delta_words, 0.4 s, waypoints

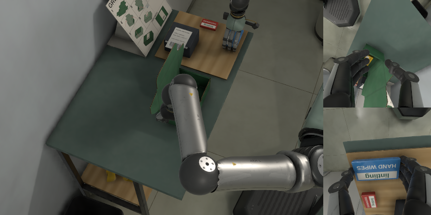R 239 1545 1257, 0 100 0, -40 0 -92, 106, tips 0 -64 147, 23 60 147, 0 60 147, -23 60 147. L -24 1355 750, -2 98 20, -99 0 -11, 36, tips 0 28 145, 23 -26 146, 0 -26 146, -23 -26 146. Base. Camera 2371, -4 86 51, 100 5 0

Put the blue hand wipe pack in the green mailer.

R up 19 tipaway 0 close 16t500515501i500489501m500489501r500489501 L away 1 open 1t500500500i500500500m500500500r500500500 B500500500
